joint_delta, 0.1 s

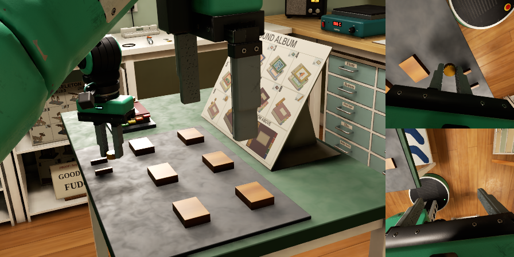R joints 170 50 -131 93 -44 115 -145, 411 -373 333, 0 0 -100, 0 -100 0, 110. L joints 143 39 -117 125 128 -77 119, 405 142 86, 0 -1 -100, -73 68 -1, 24. Torso joints 371. Camera 234 -752 474, 35 86 -36, 92 -40 -6

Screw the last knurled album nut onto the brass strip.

L527578446500474465573476
